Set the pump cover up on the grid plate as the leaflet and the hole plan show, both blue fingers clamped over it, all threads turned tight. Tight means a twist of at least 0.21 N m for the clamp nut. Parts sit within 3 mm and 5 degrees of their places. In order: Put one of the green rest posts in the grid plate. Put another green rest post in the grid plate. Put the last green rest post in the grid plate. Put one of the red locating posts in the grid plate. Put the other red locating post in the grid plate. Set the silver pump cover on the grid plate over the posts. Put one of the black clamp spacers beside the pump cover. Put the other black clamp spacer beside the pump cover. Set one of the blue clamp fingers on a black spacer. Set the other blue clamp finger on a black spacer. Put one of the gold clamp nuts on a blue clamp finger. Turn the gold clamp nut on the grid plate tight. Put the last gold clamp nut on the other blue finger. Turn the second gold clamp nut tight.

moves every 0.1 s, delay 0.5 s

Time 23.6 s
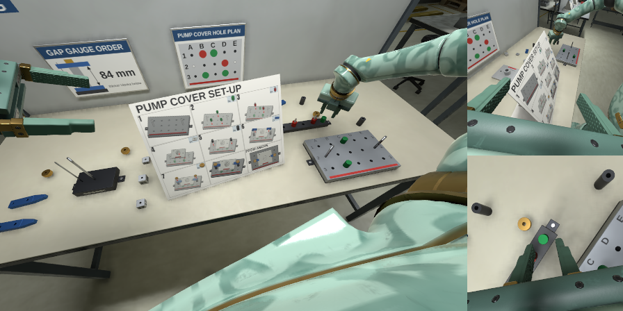C554 R594620391518594529585500447034e605526318 L437548314578544545546510412110e375555227

hold
R500499500
R500500500500500500466
hold
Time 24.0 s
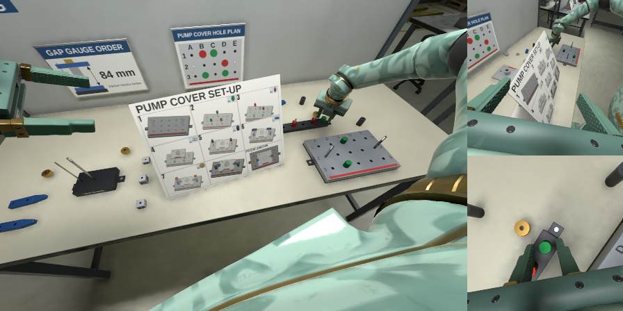C554 R594628393518594529585500447034e599529323 L437548314578544545546510412110e375555227

hold
hold
hold
hold
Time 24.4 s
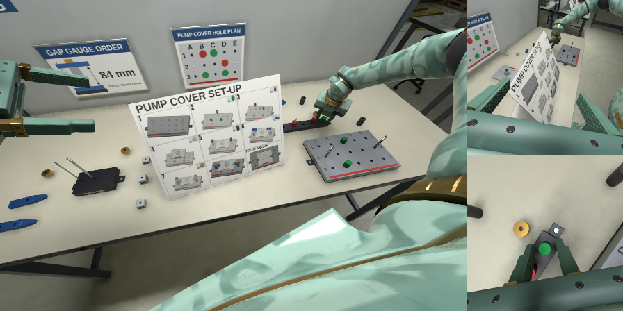C554 R594628393518594529585500447032e598529323 L437548314578544545546510412110e375555227

R500490499
R501481498
R504476492
R508478484
R514483473
R518489465
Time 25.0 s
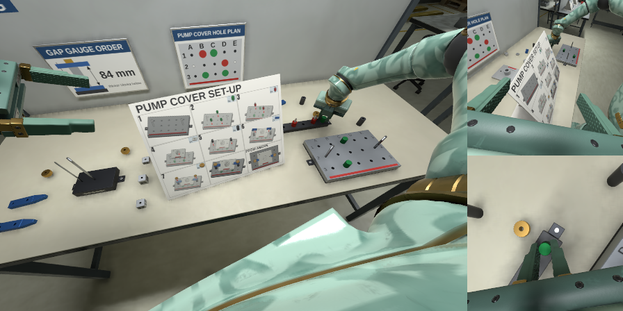C554 R594628393518594529585500447018e598529323 L437548314578544545546510412110e375555227

R517495464
R514499467e522500473
R513501469499500500500e509481482
R517500465e502467485
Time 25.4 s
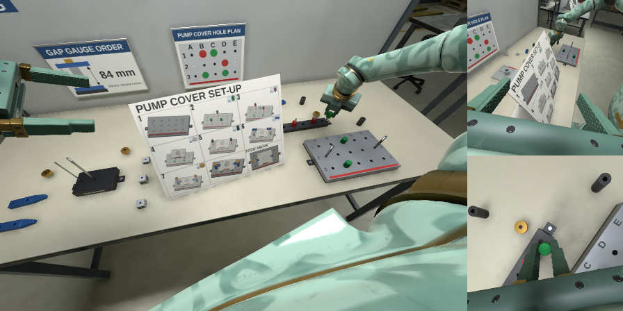C554 R597618389518594529585500447018e604524318 L437548314578544545546510412110e375555227

R522499459
R524499456
R524499456
R522501459
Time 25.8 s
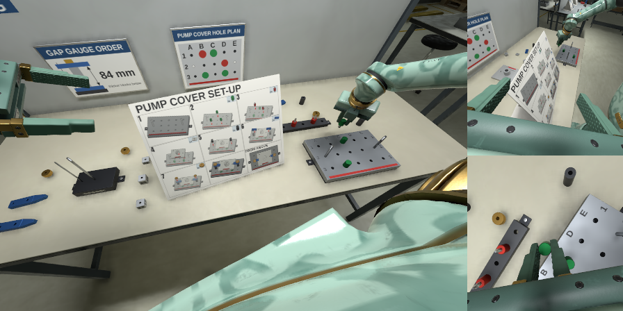C554 R604616375518594530585501447018e617524304 L437548314578544545546510412110e375555227

R519504463
R515507469
R512509477
R507510486
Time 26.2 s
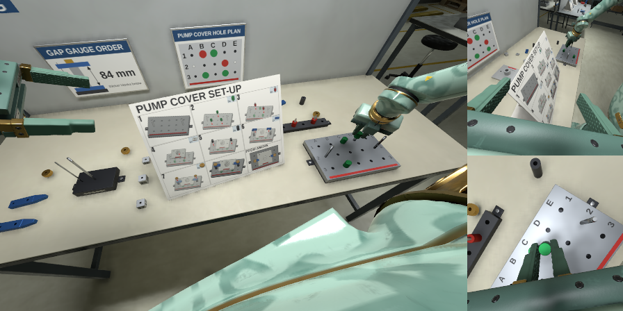C554 R614616358518594529585500447018e618511298 L437548314578544545546510412110e375555227

R503509494
R501505498
hold
hold
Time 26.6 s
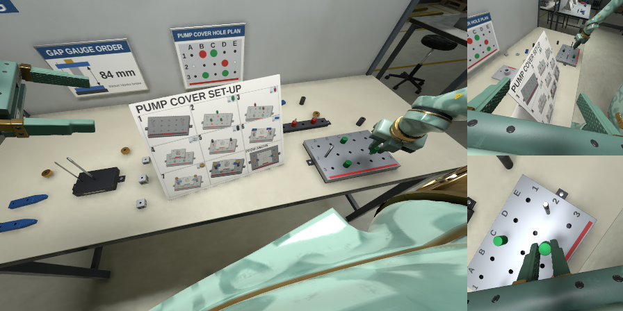C554 R621618343518594529585500447018e619504291 L437548314578544545546510412110e375555227

hold
R500500500
R501500500500500501500
R501502500
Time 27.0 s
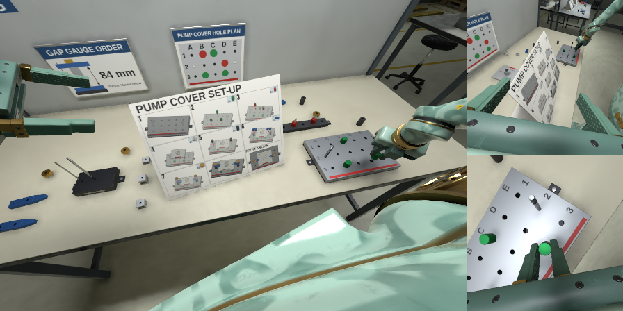C554 R623621341518594529585500447018e620506290 L437548314578544545546510412110e375555227

R500503499
R500505499
R500505500
R500505500
R500505500
R500505500
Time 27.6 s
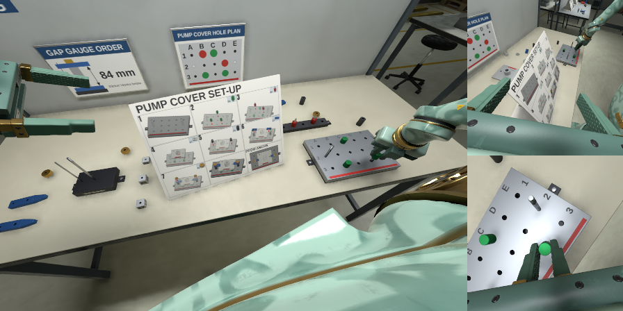C554 R623621341517594529585501447018e620507290 L437548314578544545546510412110e375555227

R500505500
hold
hold
R500500499500500500511
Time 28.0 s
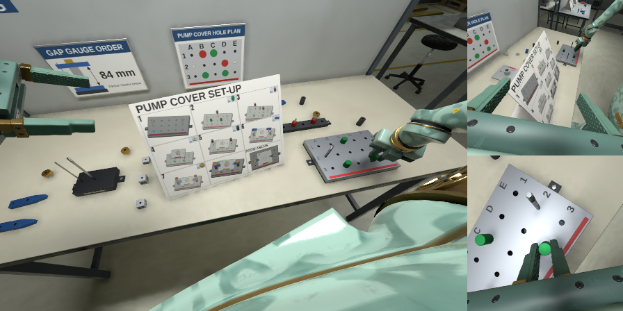C554 R623623341517594529585501447018e621509290 L437548314578544545546510412110e375555227

hold
hold
R500499500
hold
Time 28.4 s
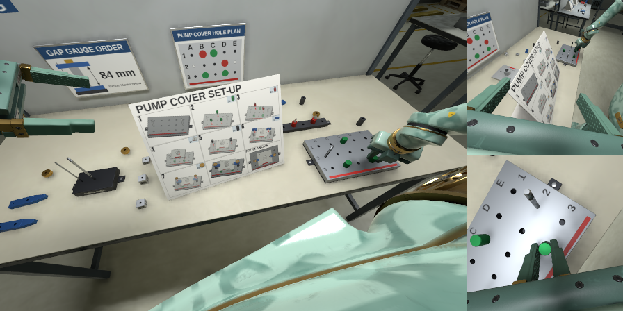C554 R623625341517594529585501447018e622511290 L437548314578544545546510412110e375555227

R500495500
R500490500
R496483502500499500500
R489478507500498500505e491482502
R478479515500495500500e490485506
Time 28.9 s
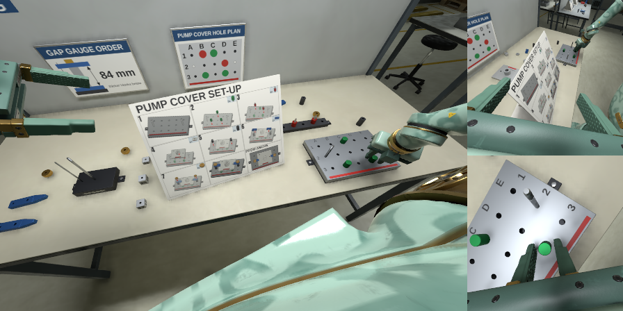C554 R623626340517594528585501447029e622511290 L437548314578544545546510412110e375555227

R467485521500492500500e491493510
R461490525500490500500e494502513
R460493527500490500500e496508515
R459495527500490500500e497513516
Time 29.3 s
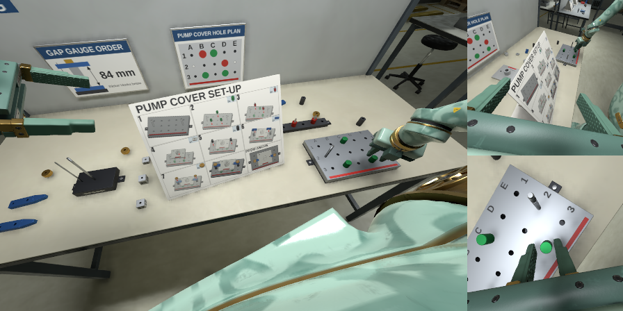C554 R622622341517594529585500447029e621507290 L437548314578544545546510412110e375555227

R459496527500490500500e497516517
R459496527501490500500e497518517
R459496527501490500500e496520518
R459496527500490501500e493521520
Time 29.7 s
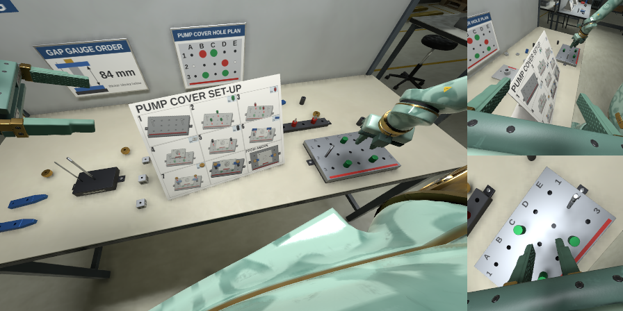C554 R609615349514594530590500457034e617504293 L437548314578544545546510412110e375555227

R460496528500490501500e486512523
R462497527501490500500
R463499527501491500500
R468502524501492500500
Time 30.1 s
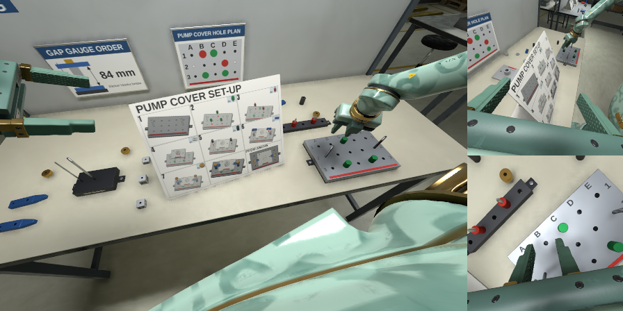C554 R591613361510594532596500471034e615510301 L437548314578544545546510412110e375555227

R475506520501493501500
R484508515501495501500
R492509510501497501500
R497506505
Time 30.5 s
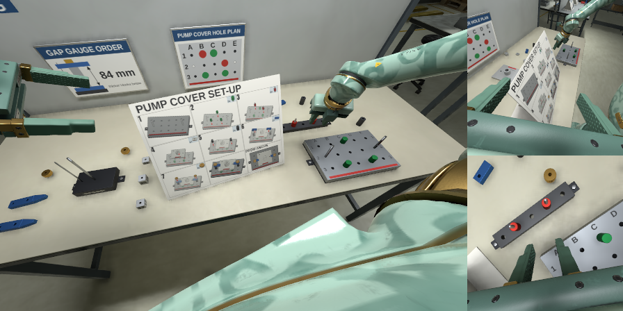C554 R574613372506594532599499485034e609516311 L437548314578544545546510412110e375555227

R499502501
hold
hold
hold
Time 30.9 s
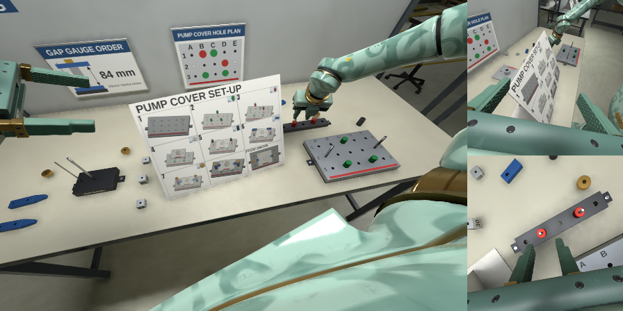C554 R563615381502594533600500495034e598516320 L437548314578544545546510412110e375555227

hold
hold
R501499500
hold
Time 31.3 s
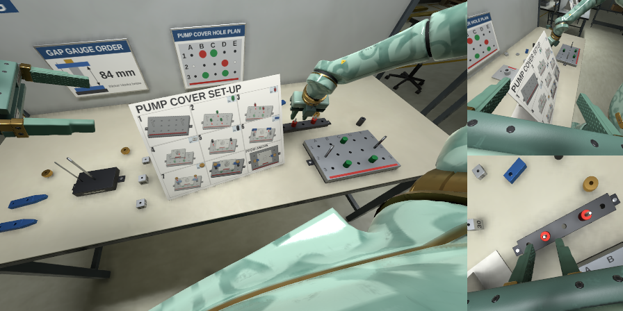C554 R562617382501594533600500496034e597517322 L437548314578544545546510412110e375555227

R501499500
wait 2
R500508502
R500516505
R500522507
R500522508
R500517506
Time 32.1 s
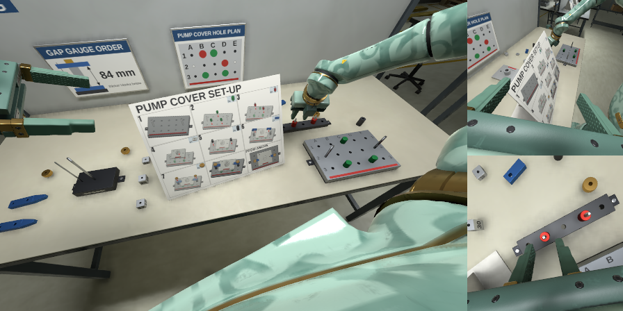C554 R562617382501594534600500496034e597517321 L437548314578544545546510412110e375555227

R500510503
R500504502
hold
hold
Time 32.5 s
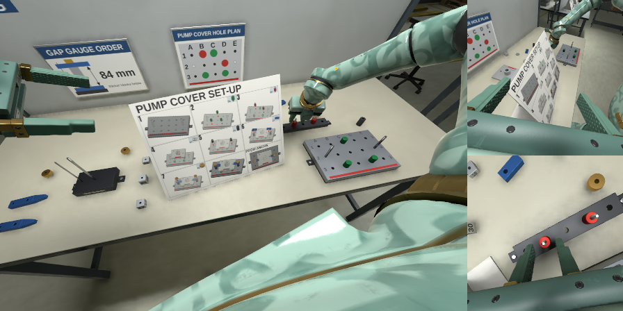C554 R562625384501594533600500496034e594521324 L437548314578544545546510412110e375555227

R501500499500500499466
hold
hold
hold
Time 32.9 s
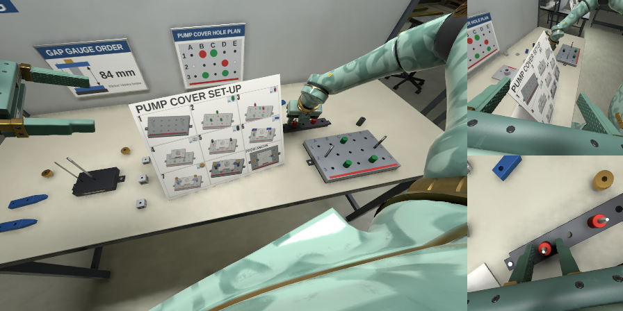C554 R562629386501594533600500496034e592524326 L437548314578544545546510412110e375555227

hold
hold
R500490500
R501481498
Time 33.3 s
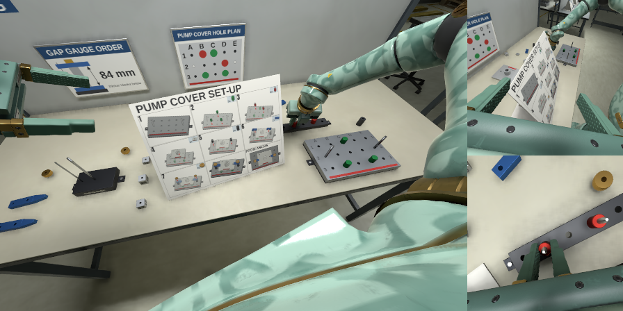C554 R562629386502594533600500496019e591524327 L437548314578544545546510412110e375555227

R507480492500501500500
R517483485500503500500
R526486477500506500500
R532489471499508500500
R535492468499509500500
R534495468499509500500
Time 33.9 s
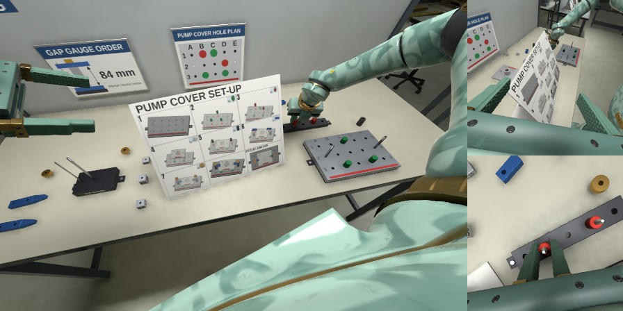C554 R562626386502594534600500496018e593522325 L437548314578544545546510412110e375555227

R532498469500509500500e525499470
R529500471500508499500e513489479
R526502476499507499500
R522505481499506499500
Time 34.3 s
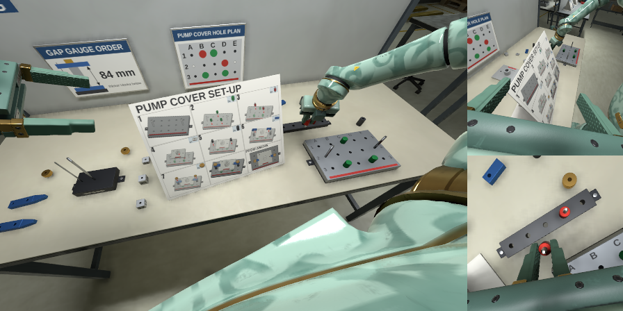C554 R572618377504594534599500488018e605519316 L437548314578544545546510412110e375555227

R514508489
R506508495
R502505498
R501501499
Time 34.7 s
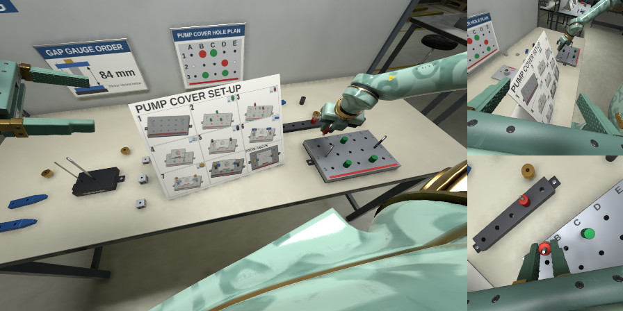C554 R586617365508594533597500476018e616518303 L437548314578544545546510412110e375555227

hold
hold
hold
R500501501
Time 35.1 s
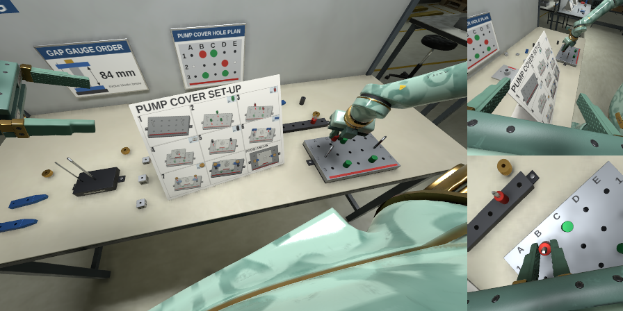C554 R593620359510594532596499471018e618516301 L437548314578544545546510412110e375555227

R501502501
R501504501
R500505500
R500505499
R500505500
